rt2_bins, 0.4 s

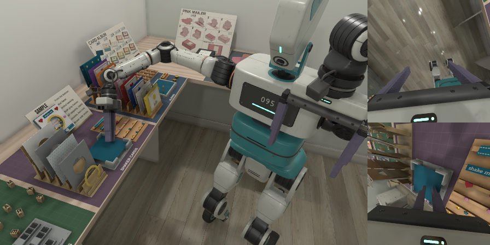R 474 -482 896, 44 46 -77, -73 -31 -61, 20. L 399 187 1219, 0 0 -100, 0 -100 0, 128. Base. Camera 874 231 1603, -61 -49 -62, -65 75 4

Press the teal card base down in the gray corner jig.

0 128 128 134 128 128 128 215 128 128 128 128 128 128 0 128 128 128
